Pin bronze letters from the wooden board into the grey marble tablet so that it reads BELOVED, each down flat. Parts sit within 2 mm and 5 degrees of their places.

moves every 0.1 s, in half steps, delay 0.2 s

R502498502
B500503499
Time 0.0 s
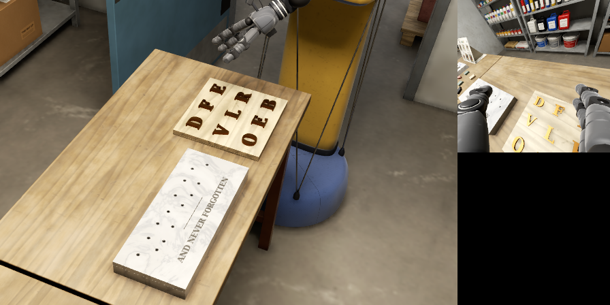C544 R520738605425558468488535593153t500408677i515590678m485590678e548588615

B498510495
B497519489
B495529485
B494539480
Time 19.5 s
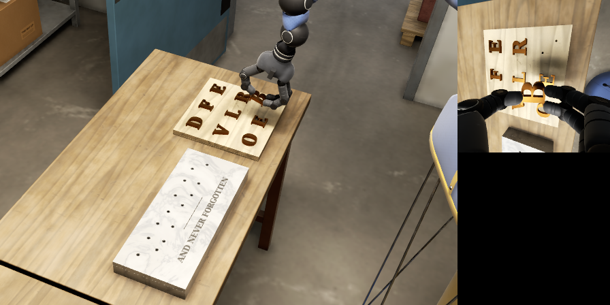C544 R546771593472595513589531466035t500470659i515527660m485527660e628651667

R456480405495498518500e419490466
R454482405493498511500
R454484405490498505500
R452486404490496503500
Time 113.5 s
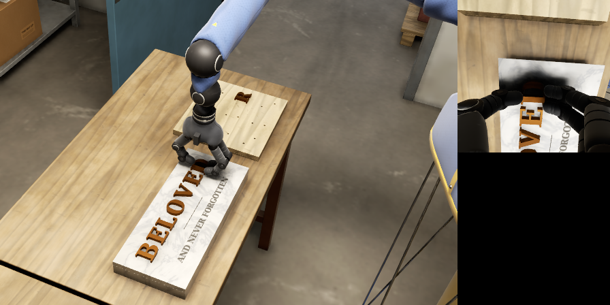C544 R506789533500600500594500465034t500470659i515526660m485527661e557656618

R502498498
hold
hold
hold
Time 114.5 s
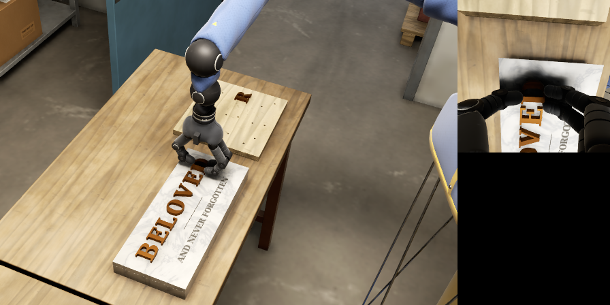C544 R506788533500600500594500465034t500470659i515526660m485527661e557656618

R502488498
R502492498
hold
hold
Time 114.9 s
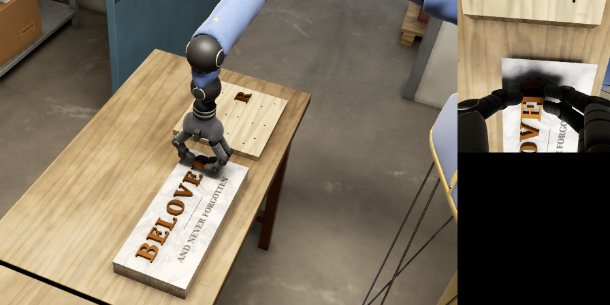C544 R506785533500600500594500465034t500470659i515526660m485527661e558654618

R502496498
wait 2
R502498498498500500500
R500502498496500500500
R500506498496500498500
R502508498
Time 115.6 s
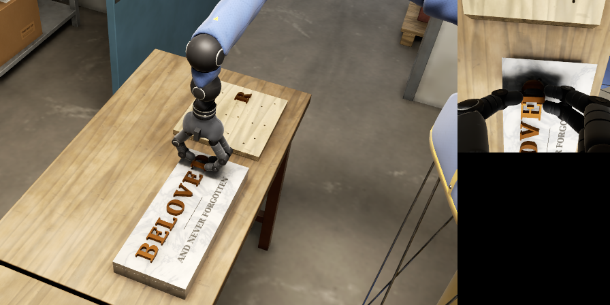C544 R506784533500600499594499465034t500470659i515526660m485527661e558654619

R502508498
R502510498t500508496m500493496
R502512496
R502510496
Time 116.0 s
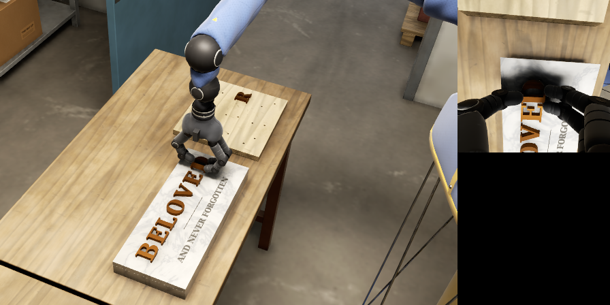C544 R506786533501600497594498465034t500470659i515526660m485527662e559656619

R502508496
R504506496
R502496498
hold
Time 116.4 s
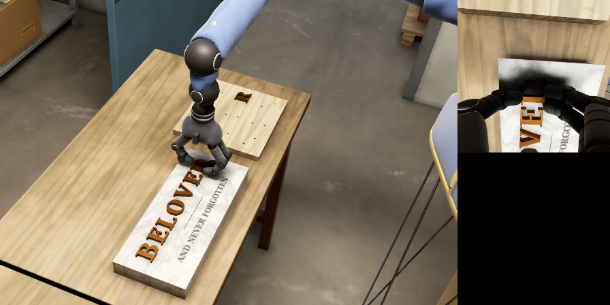C544 R506789533501600497594498465035t500470659i515526660m485527660e558657619

R502496496
hold
hold
hold
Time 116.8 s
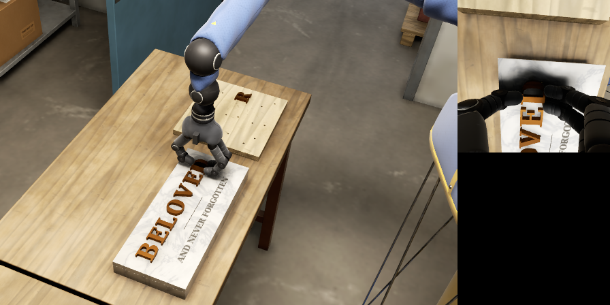C544 R506789533501600497594498465035t500470659i515526660m485527660e559657619

Rt500505498i500495498m500496499
Rt500501500i500499500m500499500
Rt500499500i500501500m500501500
Rt500497500i500503500m500503500
R502496496t500496500i500504500m500505500
Rt500493501i500509502m500508502
Rt500495502
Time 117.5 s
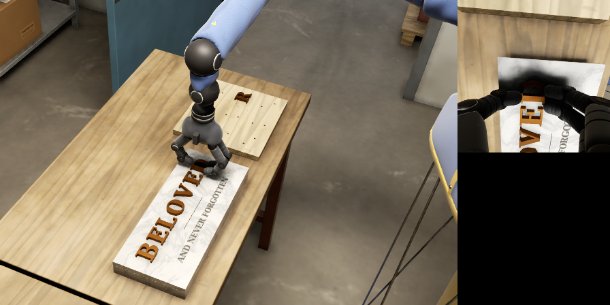C544 R506789533501600497594498465038t500468659i515528660m485529660e558657619

hold
hold
hold
hold
hold
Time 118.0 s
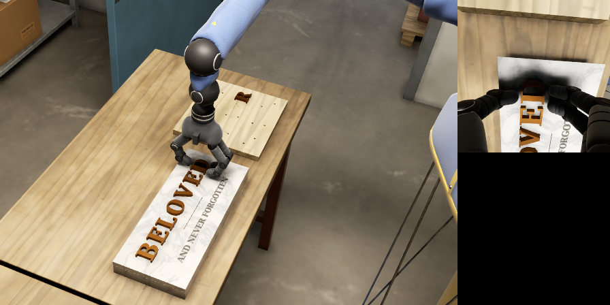C544 R506789533501600497594498465051t500462661i515536662m485535662e558657619

hold
R502494498
R502490498
R502488500
R504486500
R504486502
R504488502
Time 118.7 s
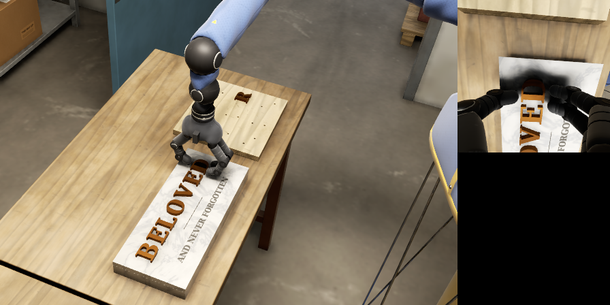C544 R506787533501600497594498465051t500462661i515536662m485536662e559657619

R504488502t500502499i500499500
R502488502t500505498i500497499m500498499
R502490502t500502499i500499500m500499500
Rt500504498i500497499m500497499
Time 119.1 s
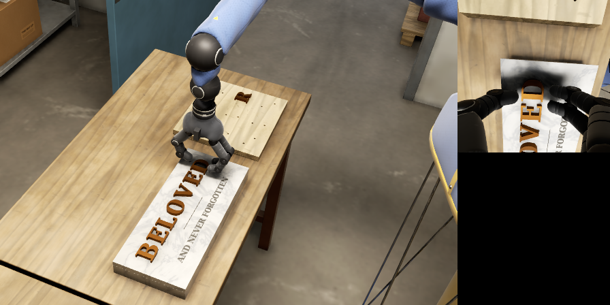C544 R507785534501600497594498465051t500463661i515536662m485536662e559655620

Rt500505498i500496499m500495499
Rt500501499i500498498m500498498
Rt500507501i500491499m500491499
Rt500512501i500487500m500487500
